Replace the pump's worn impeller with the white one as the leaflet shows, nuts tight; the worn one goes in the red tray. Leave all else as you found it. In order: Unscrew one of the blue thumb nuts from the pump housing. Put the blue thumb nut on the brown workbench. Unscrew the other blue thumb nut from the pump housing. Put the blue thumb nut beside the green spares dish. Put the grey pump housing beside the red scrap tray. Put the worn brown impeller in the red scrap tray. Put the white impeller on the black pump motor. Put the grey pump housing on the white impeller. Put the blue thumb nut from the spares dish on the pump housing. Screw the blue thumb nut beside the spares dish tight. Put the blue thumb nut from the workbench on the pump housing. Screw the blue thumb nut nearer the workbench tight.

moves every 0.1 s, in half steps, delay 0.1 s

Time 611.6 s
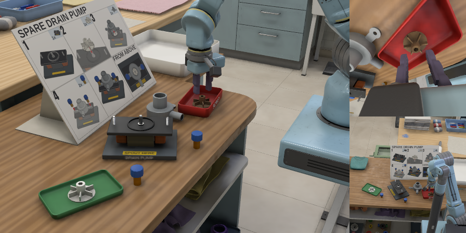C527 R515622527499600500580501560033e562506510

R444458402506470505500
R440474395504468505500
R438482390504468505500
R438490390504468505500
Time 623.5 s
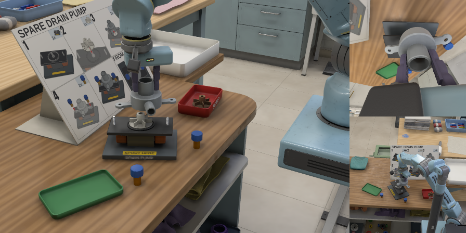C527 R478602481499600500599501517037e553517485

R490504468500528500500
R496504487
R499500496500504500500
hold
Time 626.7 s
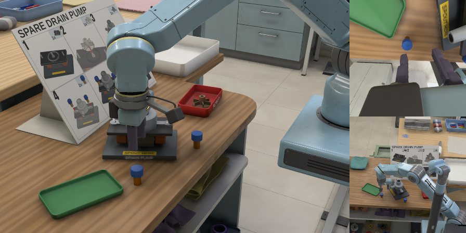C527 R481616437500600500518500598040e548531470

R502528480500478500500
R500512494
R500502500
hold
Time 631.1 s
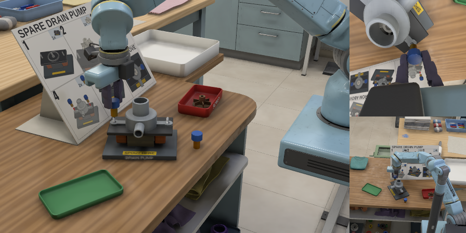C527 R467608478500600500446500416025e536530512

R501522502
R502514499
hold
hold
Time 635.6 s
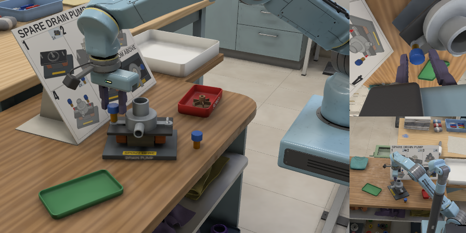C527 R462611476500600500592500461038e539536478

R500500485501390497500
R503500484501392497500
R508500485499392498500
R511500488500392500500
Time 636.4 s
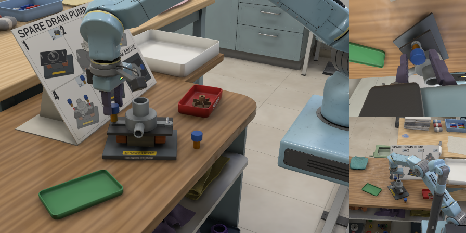C527 R464611471500600499531501595038e538532489

R515500501500392500500
R514500506499392498500
R513500508499392498500
R512500511500392500500
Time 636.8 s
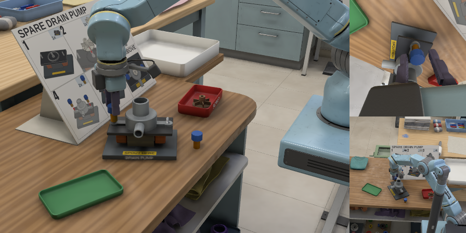C527 R467611472500600500450501586038e538529496

R509500514500390500500
R507500515500392500500
R503500516500392500500
R501500516500396500500
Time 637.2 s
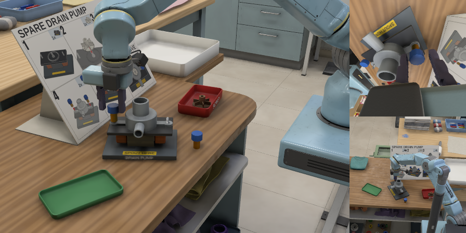C527 R469611474500600500402500520038e538528504

R497500516499396498500
R494500514500398500500
R491500511500406500500
R491500505502426499500
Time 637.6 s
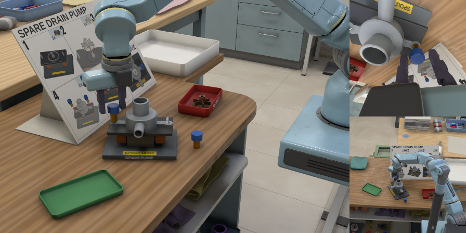C527 R469611478500600500417500444038e536530511

R490500501500450500463
R496500499500476500500
hold
hold
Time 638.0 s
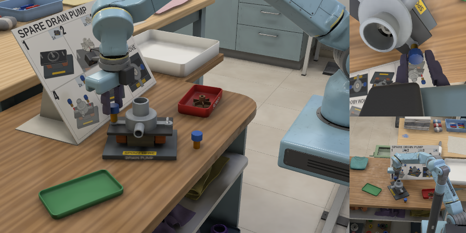C527 R467611479500600500446500416028e535532514

hold
hold
R503500501500518500500
R505500496500558500500
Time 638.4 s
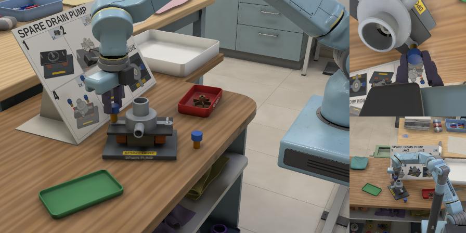C527 R467611478500600500446500416025e535532513

R508502491500592500500
R507502489500606500500
R505502488500606500500
R501502489498602501500
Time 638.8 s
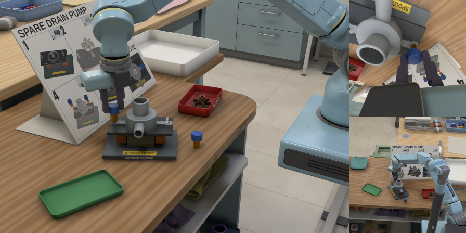C527 R468611477501600500408501461025e536530509

R498502488499604503500
R496502489501606502500
R494502489501604502500
R493502490501604502500
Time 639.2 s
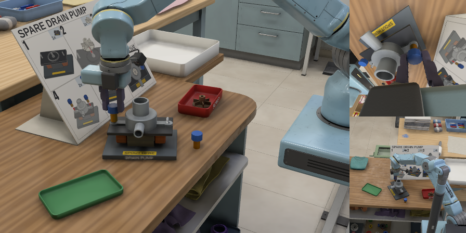C527 R468611474501600500408501539025e538529502

R489502491501604502500
R487502493501602502500
R486502496501602504500
R487502498501604504500
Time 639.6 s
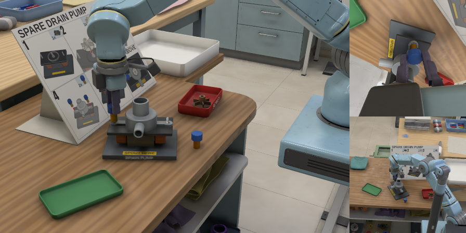C527 R467611472501600499464501593025e538530496

R485502500501606502500
R486502502501604502500
R487502504501602502500
R488502508503604501500
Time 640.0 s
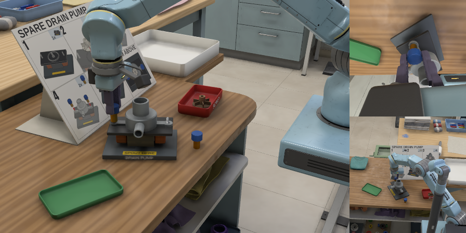C527 R464611472500600499542501591025e538532489

R490502509503604501500
R493502511501602502500
R495502512501606502500
R497500511503604501500
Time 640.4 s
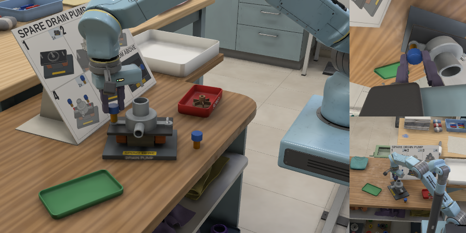C527 R462611474500600499594500534025e539534484

R500500513503604501500
R502500512501604502500
R506500511501604504500e511508463
R507500508503606503500
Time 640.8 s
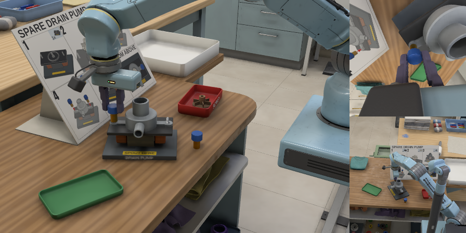C527 R462611476500600499590499456025e540535478

R506500506503588503500
R505500503501546504500
hold
R500500500503500501500
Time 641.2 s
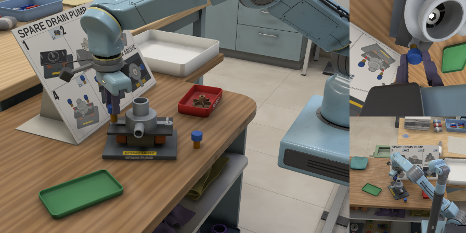C527 R464612477500600499549499413025e541537473

hold
hold
R500500500503500501512
hold
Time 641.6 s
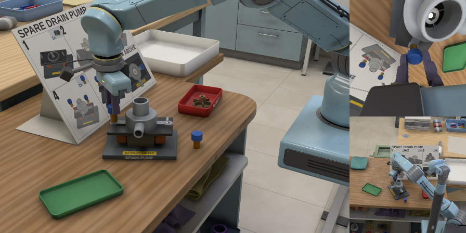C527 R464612477500600499548499413025e541537473

hold
hold
R497500499500482500500
R491500499499440498500
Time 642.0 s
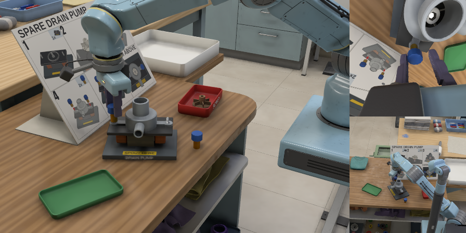C527 R464612477500600500548501412037e542537472

R486500496499404498500
R487500492500392500500
R494500487502392499500
R497500484501392497500
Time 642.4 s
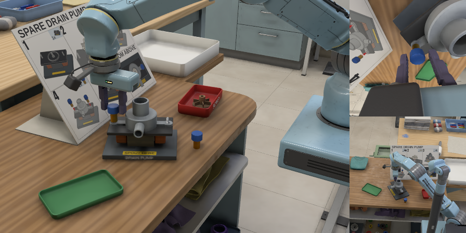C527 R461612476499600500594501466037e539536478

R500500485499390498500
R501500485499392498500
R506500486500390500500
R508502487500390500500
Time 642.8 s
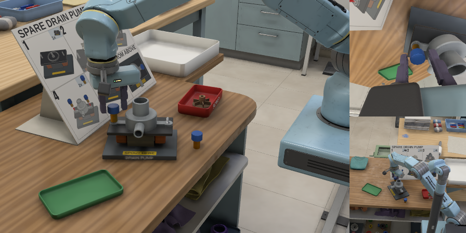C527 R461611473500600500588500547037e538535484

R513500489501392497500
R514500491501392497500
R515500495500390500500
R516500499500392500500
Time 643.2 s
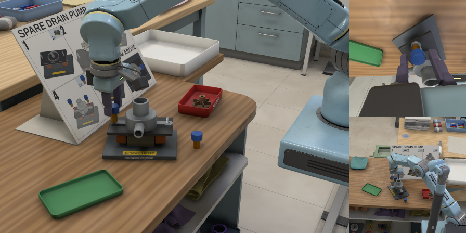C527 R464612471500600500524500597037e538532489

R515498501500392500500
R516500505501390497500
R514500510501392497500
R512500511500390500500
